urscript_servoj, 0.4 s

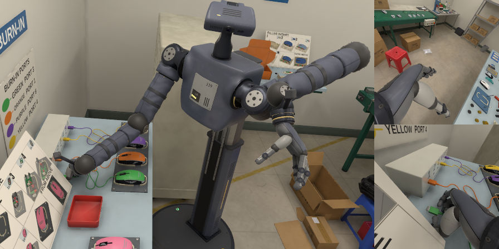R joints 33 -2 -17 54 -34 -103 149, 577 -275 -4, 35 -27 -89, -61 -79 0, 15, tips 17 26 106, 17 68 107, 6 43 74, -10 40 66, -21 39 60. L joints 36 145 -26 142 83 -65 167, 338 487 466, 74 11 -66, 35 -90 24, 96, tips 15 12 123, 21 -106 124, 4 -106 125, -13 -107 122, -28 -104 102. Torso joints 770. Base. Camera 1020 749 991, -63 -56 -53, -72 68 14
servoj([0.5713, -0.0311, -0.3032, 0.9489, -0.5871, -1.7917, 2.5941]) # right
rq_move(215) # right
set_thumb([0.017, 0.026, 0.106]) # right
set_index([0.017, 0.068, 0.107]) # right
set_middle([0.006, 0.043, 0.074]) # right
set_ring([-0.010, 0.040, 0.066]) # right
set_little([-0.021, 0.039, 0.060]) # right
servoj([0.6202, 2.5333, -0.4547, 2.4724, 1.4530, -1.1323, 2.9178]) # left
rq_move(0) # left
set_thumb([0.015, 0.012, 0.123]) # left
set_index([0.021, -0.106, 0.124]) # left
set_middle([0.004, -0.106, 0.125]) # left
set_ring([-0.013, -0.107, 0.122]) # left
set_little([-0.028, -0.104, 0.102]) # left
set_torso([0.770])
set_base([0.000, 0.000, 0.0000])

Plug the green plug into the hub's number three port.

servoj([0.5729, -0.0317, -0.3030, 0.9432, -0.5864, -1.7896, 2.5957]) # right
rq_move(232) # right
set_thumb([0.017, 0.029, 0.106]) # right
set_index([0.018, 0.061, 0.107]) # right
set_middle([0.007, 0.043, 0.074]) # right
servoj([0.6188, 2.5332, -0.4525, 2.4720, 1.4541, -1.1330, 2.9182]) # left
set_base([0.000, 0.000, 0.0002])
